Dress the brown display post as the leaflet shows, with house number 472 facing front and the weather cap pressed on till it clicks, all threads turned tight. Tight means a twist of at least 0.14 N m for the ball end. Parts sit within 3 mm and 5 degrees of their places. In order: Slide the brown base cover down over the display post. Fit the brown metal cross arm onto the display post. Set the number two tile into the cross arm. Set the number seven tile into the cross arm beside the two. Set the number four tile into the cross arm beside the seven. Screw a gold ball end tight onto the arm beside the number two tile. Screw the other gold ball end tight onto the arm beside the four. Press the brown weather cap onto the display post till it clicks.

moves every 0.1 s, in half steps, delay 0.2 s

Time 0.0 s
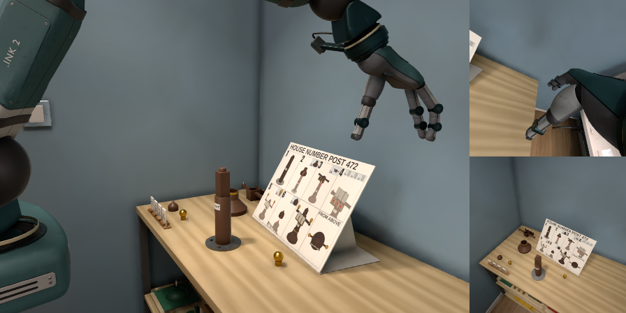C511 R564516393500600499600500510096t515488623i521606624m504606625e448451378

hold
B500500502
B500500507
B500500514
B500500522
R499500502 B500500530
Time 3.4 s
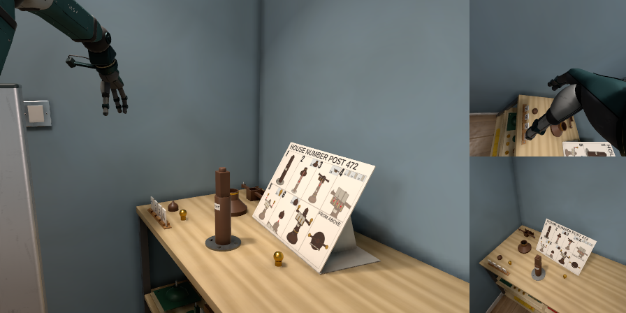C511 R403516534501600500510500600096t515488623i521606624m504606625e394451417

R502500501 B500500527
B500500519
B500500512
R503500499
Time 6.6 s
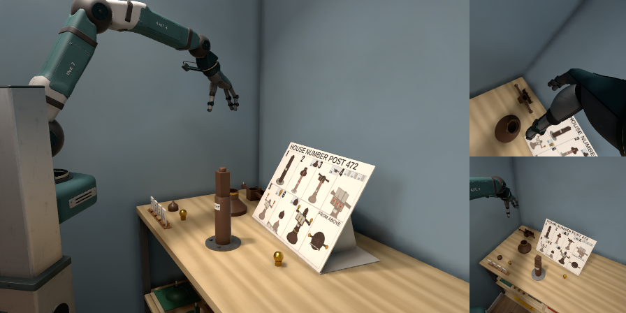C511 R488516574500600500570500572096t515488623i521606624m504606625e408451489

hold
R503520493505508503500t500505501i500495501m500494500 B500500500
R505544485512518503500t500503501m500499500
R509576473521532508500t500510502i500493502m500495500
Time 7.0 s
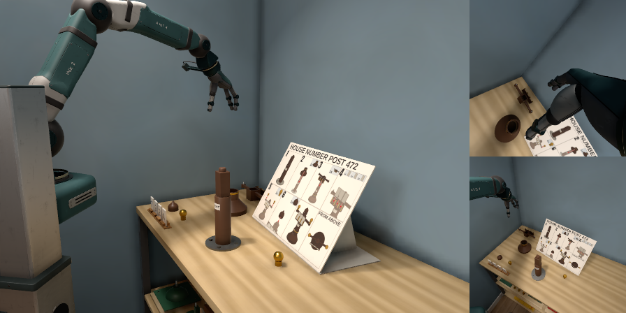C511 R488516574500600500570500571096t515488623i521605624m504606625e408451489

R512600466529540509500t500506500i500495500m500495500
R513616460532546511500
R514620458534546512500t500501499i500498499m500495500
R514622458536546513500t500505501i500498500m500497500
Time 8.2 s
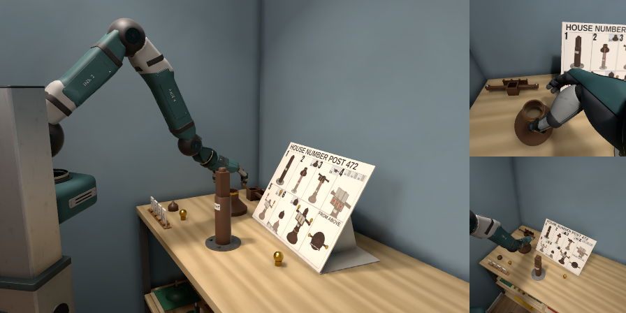C511 R494582557504578563600500495082t515499624i521596626m504596625e427465496

hold
hold
hold
R501510507500498500500
R501522516
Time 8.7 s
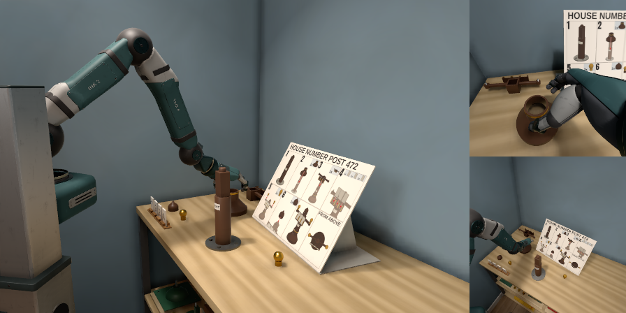C511 R495586560503576564600500494082t515499624i521596626m504596625e431470500

R499530524500496500500
R500530527500496500500
R502528523500496500500
R502524519
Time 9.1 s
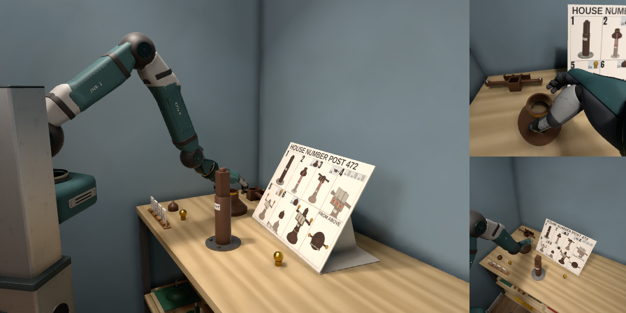C511 R495590563502576564600500496082t515499624i521596626m504596625e433474502

R499514511
hold
hold
hold
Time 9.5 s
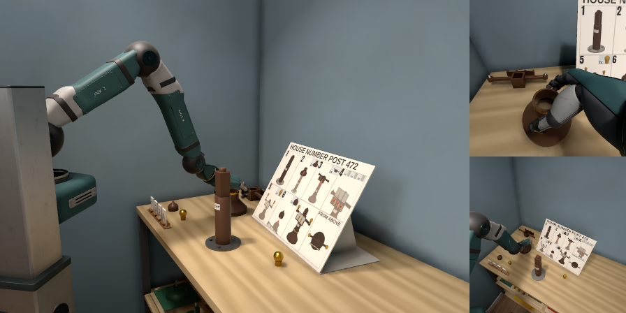C511 R495595567501576564600500498082t515499624i521596626m504596625e435478505

Rt500506500i500496500m500495500
hold
Rt500506500i500496500m500495500
Rt500505500i500496500m500495500
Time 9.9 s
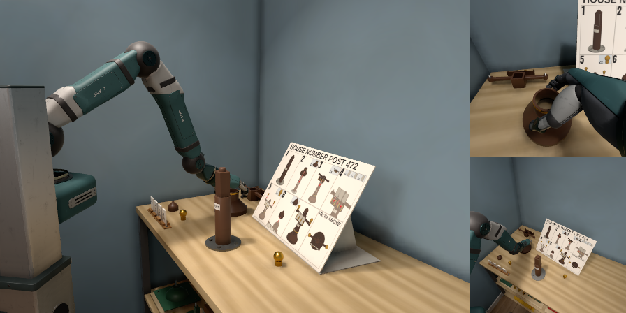C511 R495595567501576565600500498076t515502624i521593626m504593625e435478505

Rt500505500i500496500m500495500
Rt500505500i500496500m500495500
Rt500505500i500496500m500495500
Rt500505500i500496500m499500500
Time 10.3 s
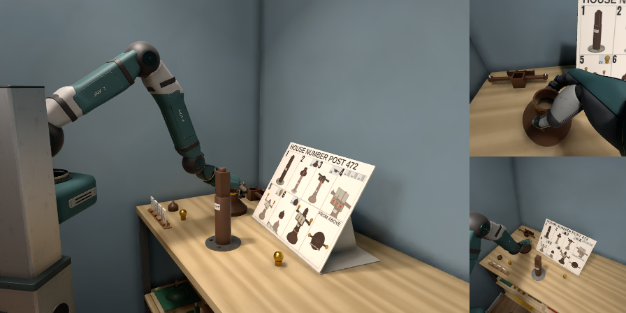C511 R495595567501576565600500498064t516508624i521588625m504587625e435478505

R500500500i500495500m500501500
Rt500504500i500495500
Rt500504500i500495500
Rt500499500i500499500
Rt500506500i500496500m500497500
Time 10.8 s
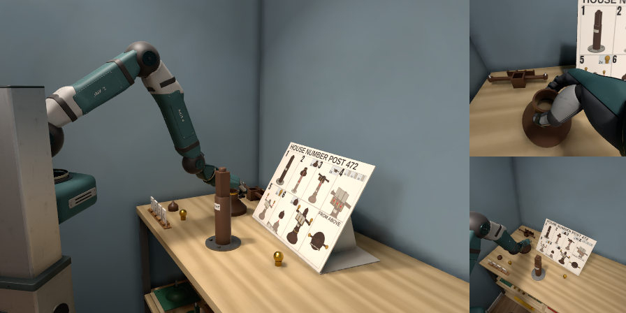C511 R495595567501576565600500498055t516514624i521582626m504586625e435478505

Rt500514498i500491499m500495499
Rt501519497i500488499m500493499
Rt501517497
Rt501518497i499487498m500492499
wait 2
R499476493
R498448481500502500500
R496414462500504500500
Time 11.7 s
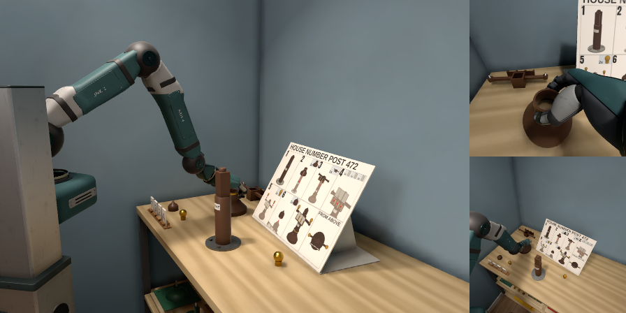C511 R495595567501576564600500498050t515516624i521580625m504583625e435478505

R494394444500508500500t501518497i500490499m501491499
R495382433500510500500t500511497i500493499m500492499
R494382430500510500500t500508498i500493499m500494499
R492386434500510500500t499493503i500501502m500498501
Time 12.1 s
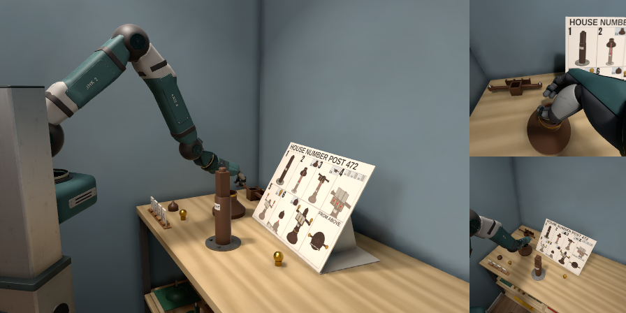C511 R494579559504576564600500494025t516532622i521568624m504576624e428466497

R496426458t499492504i501501502m500498501
R499472484t499494503i501500501m500498501
Rt500500501i500496500m500496500
Rt500503500i500496500m500496500
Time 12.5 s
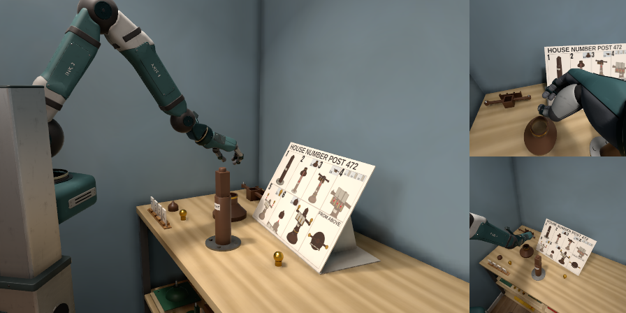C511 R493557547508576565599500488022t515532623i521566625m504571625e414452483

Rt500504500i500496500m500496500
R498500499500500500500i500496500m500496500
Rt500503500i500496500m500496500
Rt500503500i500496500m500496500
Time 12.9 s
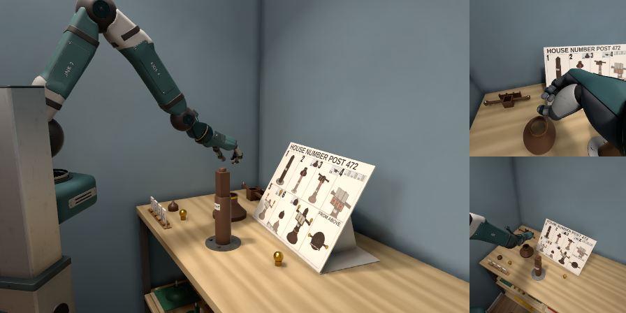C511 R493557547508576564599500488016t515533624i521561625m504566625e414451483

R500498500t500503500i500496500m500496500
Rt500503500i500496500m500496500
Rt500503500i500496500m500496500
Rt500503500i500495500m500496500
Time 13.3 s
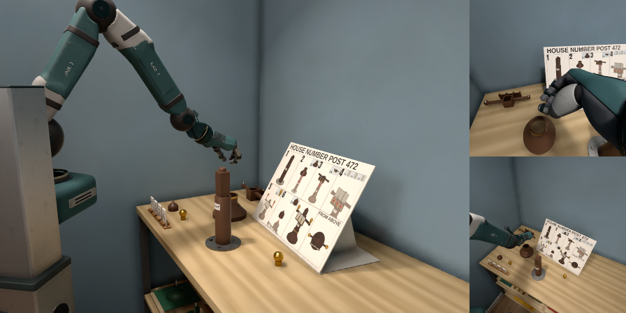C511 R493558547508576564599500488007t516537624i521556625m504561625e414451483

Rt499503500m500496500
R501510498t499486501i500518501m500511501
R498528495t501479501i501529501m500524501
R499554488500502500500t500465500i499532500m500529501
